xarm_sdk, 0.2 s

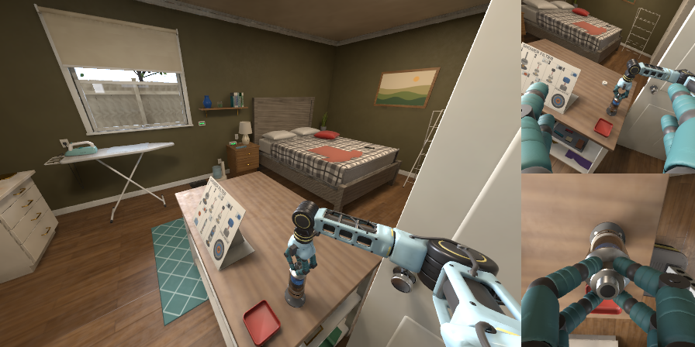R 453 -338 971, 0 0 -100, -98 -21 0, 9, tips 19 -13 130, 19 12 130, -19 11 130, -19 -12 130. L 379 182 1381, 41 -87 -27, -83 -48 28, 112, tips 19 66 131, 19 -66 131, -19 -66 131, -19 66 131. Base. Camera 137 -39 1517, 82 -39 -42, -43 -90 0
right.set_servo_cartesian([453.4, -337.8, 971.0, 179.9, 0.2, -77.8])
right.set_gripper_position(69)
right.move_thumb(19.2, -12.9, 129.8)
right.move_index(18.6, 12.4, 129.8)
right.move_middle(-18.6, 11.2, 129.9)
right.move_ring(-18.6, -12.0, 129.6)
left.set_servo_cartesian([379.5, 182.5, 1380.5, 134.1, -67.5, -16.4])
left.set_gripper_position(850)
left.move_thumb(18.6, 66.1, 131.0)
left.move_index(18.6, -66.2, 131.0)
left.move_middle(-18.6, -66.2, 131.0)
left.move_ring(-18.6, 66.2, 131.0)
base.move(0.0, 0.0, 0.0)

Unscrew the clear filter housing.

right.set_servo_cartesian([453.7, -337.5, 972.5, 180.2, 0.0, -85.8])
right.set_gripper_position(184)
right.move_thumb(18.1, -21.9, 130.8)
right.move_index(18.6, 22.4, 130.8)
right.move_middle(-18.6, 22.2, 130.9)
right.move_ring(-18.6, -22.0, 130.6)
left.set_servo_cartesian([379.3, 182.3, 1380.6, 134.1, -67.5, -16.4])
